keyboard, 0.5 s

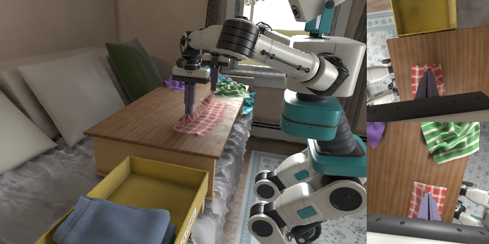R 158 342 1259, -2 100 1, 95 3 -32, 2. L 28 342 918, -2 100 0, -95 -2 31, 2. Base. Camera 1184, 1 39 92, 100 -2 0

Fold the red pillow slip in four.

R> d33 f22 s10 l1 x2 L> d31 f24 s10 l1 z2
